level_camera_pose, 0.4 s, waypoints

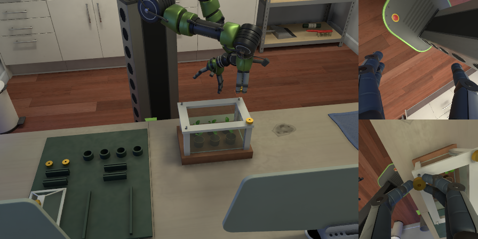R 210 676 1016, -1 100 0, -15 0 -99, 15, tips 0 -17 145, 12 16 146, -12 16 146. L 123 936 1452, -31 94 14, -86 -34 38, 126, tips 0 75 145, 12 -74 147, -12 -74 147. Base. Camera 1640, -2 63 78, 100 3 0
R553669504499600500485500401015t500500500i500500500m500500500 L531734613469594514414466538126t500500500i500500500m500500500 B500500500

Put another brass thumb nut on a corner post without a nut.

R552672504499600500485500401001t500507498i500495499m500492497
